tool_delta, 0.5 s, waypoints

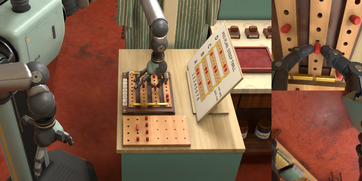R -254 1018 812, 0 100 0, 44 0 90, 126, tips 0 -75 145, 23 74 147, 0 74 147, -23 74 147. L 104 1250 1416, -3 100 0, 100 3 2, 9, tips 0 15 145, 23 -93 136, 0 -12 147, -23 -92 138. Base. Camera 1300, 1 67 74, 100 -1 0

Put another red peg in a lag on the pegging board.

R500500500t500500500i500500500m500500500r500500500 L500500506500500500491t500497499i500500500m500506498r500496496
